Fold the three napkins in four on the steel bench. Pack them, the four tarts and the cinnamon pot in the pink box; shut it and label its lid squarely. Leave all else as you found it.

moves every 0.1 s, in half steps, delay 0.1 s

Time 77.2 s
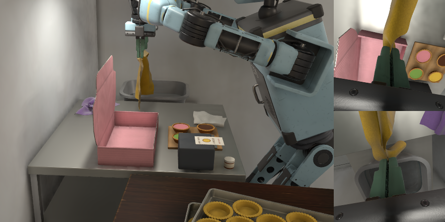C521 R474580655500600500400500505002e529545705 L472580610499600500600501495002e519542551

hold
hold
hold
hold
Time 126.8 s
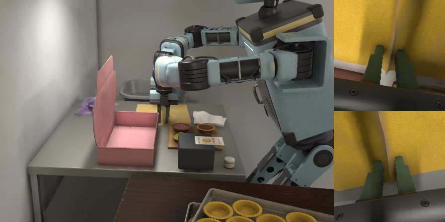C521 R496645653500600500400500500019e534575718 L496645605500600500600500500019e517575532

hold
hold
hold
R500504500500500500496 L500502500500500500495
hold
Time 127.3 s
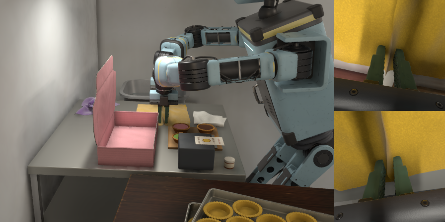C521 R496645653500600500400500500010e534575718 L496645605500600500600500500009e517575532

hold
hold
R500504500500500500497 L498504500500500500497
R500504500500500500497
L500502500500500500505
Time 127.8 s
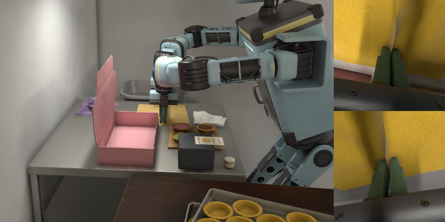C521 R496645653500600500400500499005e534575718 L496645605500600500600500500002e517575532

hold
R500504502500500500495 L500504500500500500495
hold
hold
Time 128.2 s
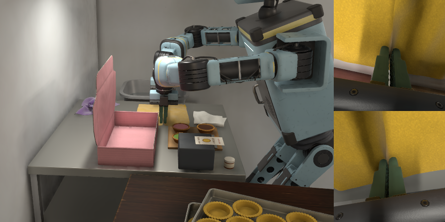C521 R496645653500600500400500499002e534575718 L496645605500600500600500500004e517575532

hold
hold
hold
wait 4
R500494502 L498492500
